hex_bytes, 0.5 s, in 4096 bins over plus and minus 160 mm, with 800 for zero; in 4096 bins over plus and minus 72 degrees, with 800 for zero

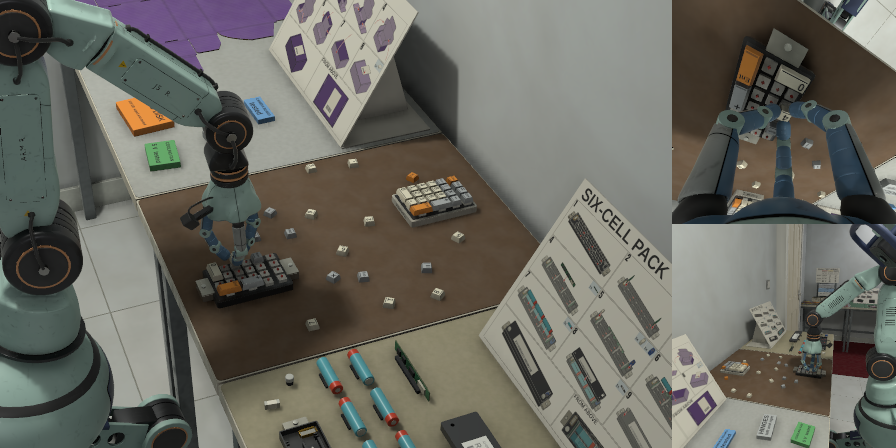R -158 1153 1433, 1 100 -1, -33 1 95, 13, tips 0 -13 146, 14 8 147, -13 7 147. Base. Camera 1199, 0 61 80, 100 -1 0

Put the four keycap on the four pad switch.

8047FD84D800800800FF48007E881883C8128167B781F81C800800800
